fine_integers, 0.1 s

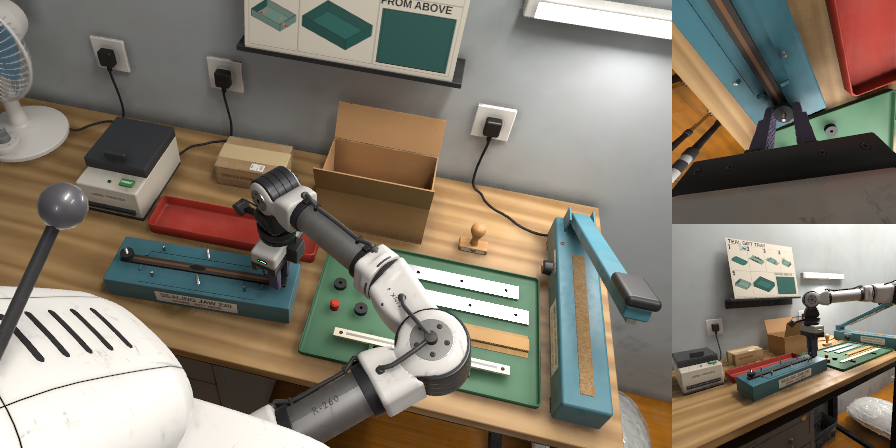R 672 10 76, -1 0 -100, 99 -16 -1, 24. Base. Camera 58 -219 945, 66 14 -74, 26 -97 5
67215,1040,7633,-23920,-20363,120,2400,0,0,0

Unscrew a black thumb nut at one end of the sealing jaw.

67217,1026,7653,-19464,-24608,11,1400,-17,-8,1
